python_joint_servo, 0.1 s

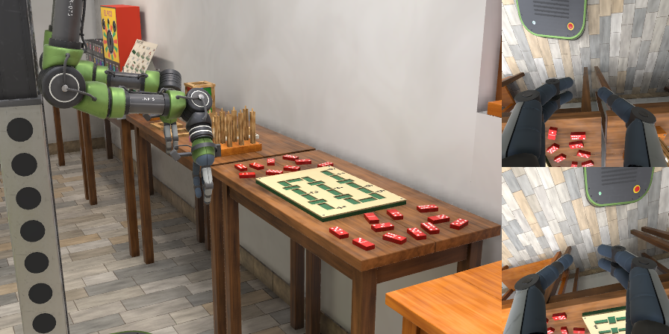R joints -7 -19 101 -40 -89 -79, 322 -260 903, 0 0 -100, 0 100 0, 36, tips 0 -27 145, 12 26 146, -12 26 146. L joints -8 -19 101 -40 -89 -79, 322 260 902, 0 0 -100, 0 100 0, 36, tips 0 27 145, 12 -26 147, -12 -26 147. Torso joints 834. Base. Camera -13 -1813 1452, 27 92 -29, 96 -29 -2
right.servo_j([-0.126, -0.335, 1.769, -0.691, -1.550, -1.384])
right.gripper.move(0.036)
right.move_thumb(0.000, -0.027, 0.145)
right.move_index(0.012, 0.026, 0.146)
right.move_middle(-0.012, 0.026, 0.146)
left.servo_j([-0.134, -0.337, 1.768, -0.692, -1.547, -1.380])
left.gripper.move(0.036)
left.move_thumb(0.000, 0.027, 0.145)
left.move_index(0.012, -0.026, 0.147)
left.move_middle(-0.012, -0.026, 0.147)
torso.move(0.834)
base.move(0.000, 0.000, 0.000)

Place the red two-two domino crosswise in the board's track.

right.servo_j([-0.122, -0.332, 1.766, -0.690, -1.549, -1.389])
left.servo_j([-0.136, -0.332, 1.763, -0.692, -1.551, -1.380])
left.move_thumb(0.000, 0.028, 0.146)
base.move(0.019, -0.007, 0.003)
